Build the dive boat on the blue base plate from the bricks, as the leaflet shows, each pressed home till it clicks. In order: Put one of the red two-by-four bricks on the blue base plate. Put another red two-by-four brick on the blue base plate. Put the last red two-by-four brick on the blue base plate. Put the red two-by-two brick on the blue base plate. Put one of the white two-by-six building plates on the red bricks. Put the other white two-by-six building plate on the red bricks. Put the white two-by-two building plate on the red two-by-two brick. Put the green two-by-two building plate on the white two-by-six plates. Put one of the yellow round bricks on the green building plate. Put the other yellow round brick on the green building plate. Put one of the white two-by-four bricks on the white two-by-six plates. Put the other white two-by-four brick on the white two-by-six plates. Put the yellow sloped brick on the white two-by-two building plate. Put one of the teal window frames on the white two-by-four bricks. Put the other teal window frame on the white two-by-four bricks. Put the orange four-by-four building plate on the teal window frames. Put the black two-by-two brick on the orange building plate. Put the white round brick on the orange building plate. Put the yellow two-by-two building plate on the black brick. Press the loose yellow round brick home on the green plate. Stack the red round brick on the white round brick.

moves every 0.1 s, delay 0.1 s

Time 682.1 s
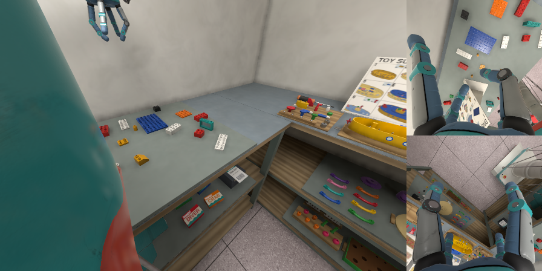C534 R631493216499600500438500579126t500427623i572500623m500572623r428500623e613458148 L431499384499600499597501526032t500523623i594500610m500477623r406500610e394440320 E552534

L543539509500522500500
L543539509500522500500
L543538509500523499500
L542538508500523499500
L542539508500523500500
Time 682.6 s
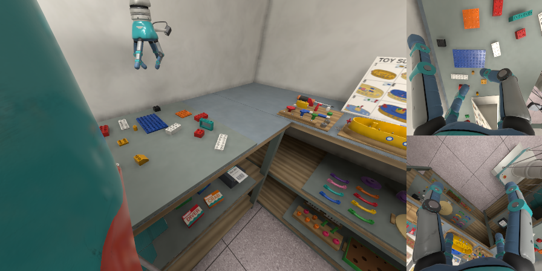C534 R631493216499600500438500579126t500427623i572500623m500572623r428500623e613458148 L457523389500600499598500480032t500523623i594500610m500477623r406500610e409449338 E552534

L542539509501522500500
L543538509501522500500e537522523
L543538509500521500500e541523521
L543537509500520500500
L542538508500518500500
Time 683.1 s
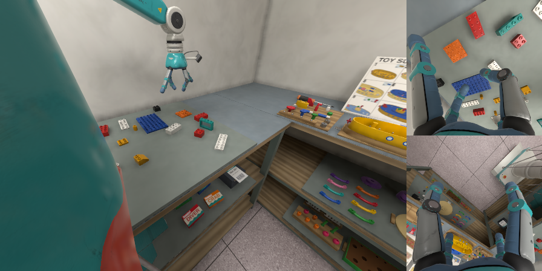C534 R631493216499600500438500579126t500427623i572500623m500572623r428500623e613458148 L480544394499600499582500443032t500523623i594500610m500477623r406500610e430462350 E552534

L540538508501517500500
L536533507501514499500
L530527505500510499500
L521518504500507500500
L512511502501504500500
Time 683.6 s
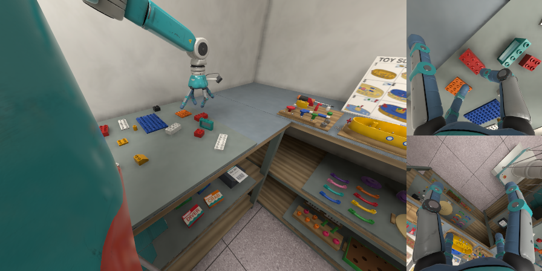C534 R631493216499600500438500579126t500427623i572500623m500572623r428500623e613458148 L497560397500600499568499427032t500523623i594500610m500477623r406500610e446474353 E552534

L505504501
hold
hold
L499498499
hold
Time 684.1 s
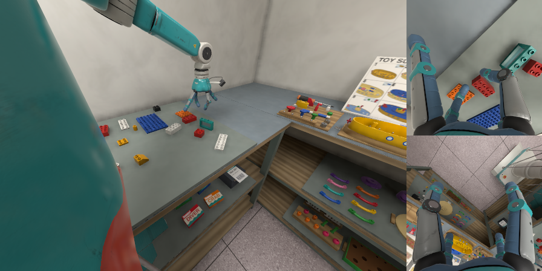C534 R631493216499600500438500579126t500427623i572500623m500572623r428500623e613458148 L499562398500600500566500425032t500523623i594500610m500477623r406500610e451477353 E552534

L498498499
L493498497500501500500
L485499495500502500500
L474498491500503500500
L467498488500503500500
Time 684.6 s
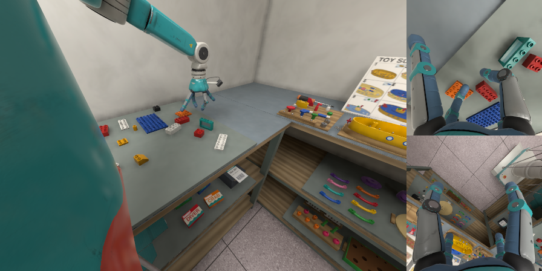C534 R631493216499600500438500579126t500427623i572500623m500572623r428500623e613458148 L495562396500600500565500424032t500523623i594500610m500477623r406500610e447476353 E552534

L470498489500503500500
L479499492
L490498496
hold
hold
